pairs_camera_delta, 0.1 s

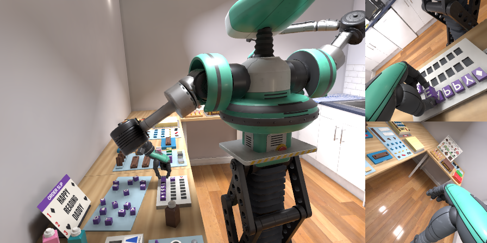R 384 -266 1257, 5 97 25, -30 -22 93, 96, tips 15 -12 123, 21 106 124, 4 106 125, -13 107 122, -28 104 102. L -93 265 1119, 5 97 25, -99 7 -8, 9, tips 15 -30 124, 16 -64 125, 7 -44 63, -10 -42 56, -22 -42 51. Base. Camera 606, -5 -97 -25

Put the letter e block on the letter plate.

R: position x=+0 y=+0 z=+0 | L: position x=+31 y=+2 z=+20 rotation rx=+0.3 ry=+1.3 rz=+0.2 grip=-9 thumb thumb_x=+1 thumb_y=-11 thumb_z=-3 index index_x=+1 index_y=+11 index_z=-3 middle middle_x=+0 middle_y=+0 middle_z=+0 ring ring_x=+0 ring_y=+1 ring_z=+1 little little_x=+0 little_y=+0 little_z=+0 | base forward=+0 left=+0 turn_left=+0.0
